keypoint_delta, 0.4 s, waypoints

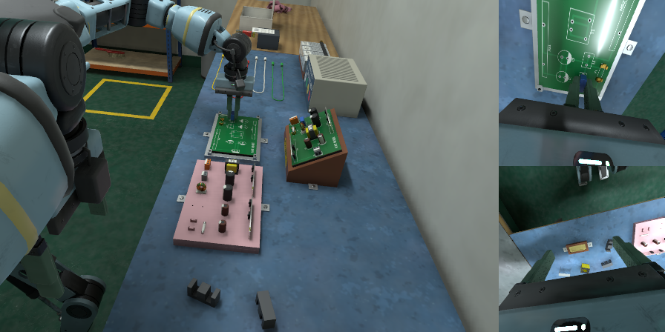R -168 324 274, 0 100 0, 5 0 100, 110. L -3 521 991, 1 100 -1, -100 1 6, 10. Base. Camera 545, 6 59 81, 100 -9 0

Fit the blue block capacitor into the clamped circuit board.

R500500500 L500505500505499500496499500 B500499500
